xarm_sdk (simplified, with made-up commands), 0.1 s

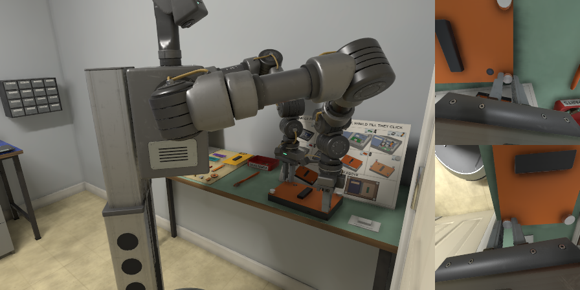R 507 -100 846, 0 0 -100, 65 76 0, 18. L 471 128 846, 0 0 -100, -44 90 0, 18. Base. Camera 82 -805 1299, 11 95 -30, 99 -13 -4
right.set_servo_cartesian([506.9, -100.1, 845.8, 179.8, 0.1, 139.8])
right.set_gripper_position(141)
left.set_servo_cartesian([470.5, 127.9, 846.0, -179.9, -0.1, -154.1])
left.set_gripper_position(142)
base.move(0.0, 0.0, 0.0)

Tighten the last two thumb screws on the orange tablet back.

right.set_servo_cartesian([507.2, -100.3, 846.0, 179.8, 0.2, 139.7])
right.set_gripper_position(4)
left.set_servo_cartesian([470.7, 127.6, 846.2, -179.9, -0.1, -154.3])
left.set_gripper_position(0)
